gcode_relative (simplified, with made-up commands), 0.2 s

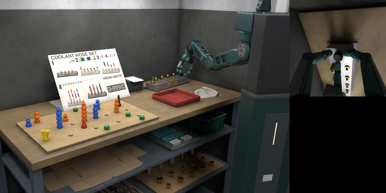R 765 95 64, 18 20 -96, -98 6 -17, 34, tips 0 -26 152, 22 13 152, -22 13 152. Base. Camera -1182 781 548, 93 -20 -31, -21 -98 2

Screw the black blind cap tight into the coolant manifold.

G91 G1 X0.0 Y0.0 Z0.0 A0.0 B0.0 C0.0 S35.5
M100 (index) 1.0 0.6 -0.2
